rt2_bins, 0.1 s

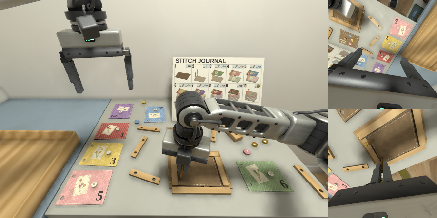R 351 -108 74, 0 0 -100, -42 -91 0, 7. L 464 74 296, 0 0 -100, 0 100 0, 110. Base. Head -10 36. Camera 126 -15 452, 80 -14 -58, -17 -99 0

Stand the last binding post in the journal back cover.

0 128 128 128 128 128 87 255 128 128 128 128 128 128 0 128 128 128 128 128
